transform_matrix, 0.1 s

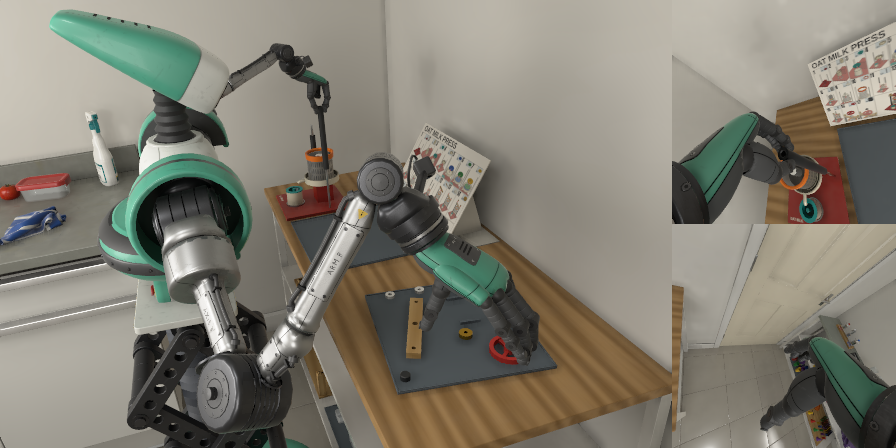R 334 -561 395, -1 0 -100, 77 -64 0, 96, tips 15 -12 123, 21 106 124, 4 106 125, -13 107 122, -28 104 102. L 447 677 363, 3 -3 -100, -91 -41 -1, 10, tips 15 -32 125, 24 -57 126, 6 -58 125, -10 -43 56, -22 -42 51. Base. Camera 66 -1038 816, 20 87 -44, 96 -26 -8
right matrix: 0.640 0.768 -0.007 0.334 0.768 -0.640 -0.001 -0.561 -0.005 -0.005 -1.000 0.395; gripper: 0.096; thumb: 0.015 -0.012 0.123; index: 0.021 0.106 0.124; middle: 0.004 0.106 0.125; ring: -0.013 0.107 0.122; little: -0.028 0.104 0.102
left matrix: 0.413 -0.910 0.029 0.447 -0.910 -0.414 -0.030 0.677 0.039 -0.014 -0.999 0.363; gripper: 0.010; thumb: 0.015 -0.032 0.125; index: 0.024 -0.057 0.126; middle: 0.006 -0.058 0.125; ring: -0.010 -0.043 0.056; little: -0.022 -0.042 0.051
base: 0.000 0.000 0.000

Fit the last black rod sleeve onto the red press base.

left matrix: 0.413 -0.910 0.031 0.448 -0.910 -0.414 -0.031 0.677 0.041 -0.015 -0.999 0.321; gripper: 0.000; thumb: 0.019 -0.053 0.118; index: 0.021 -0.042 0.120; middle: 0.006 -0.052 0.122; little: -0.021 -0.042 0.051
